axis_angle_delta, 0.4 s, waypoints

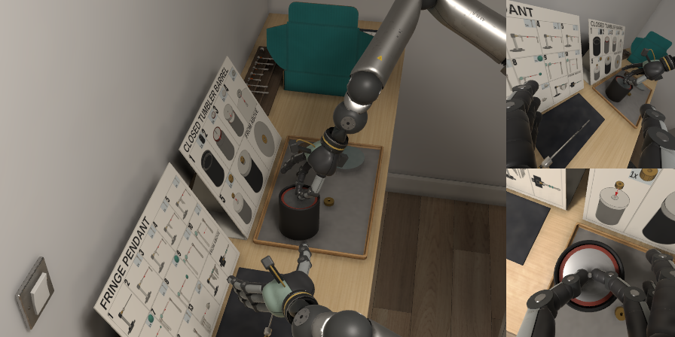R 582 -5 122, 42 20 -88, 50 -87 4, 1, tips 0 -11 145, 23 77 145, 0 8 147, -23 78 145. L 546 360 243, 55 -76 -36, -70 -65 30, 126, tips 0 76 145, 23 -74 147, 0 -74 147, -23 -74 147. Base. Camera 274 1233 1249, 25 -73 -64, -95 -30 -3

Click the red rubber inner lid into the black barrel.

right position: -0.3 -2.1 1.8; rotation: 0.18 0.52 -0.84 4.8; gripper: 0.7; thumb: 0.0 -0.3 0.0; index: 0.0 0.2 -0.1; middle: 0.0 0.4 0.0; ring: 0.0 0.2 -0.1
left position: 0.0 0.0 0.0; rotation: 0.81 -0.58 0.08 0.1
base: 0.0 0.0 0.0
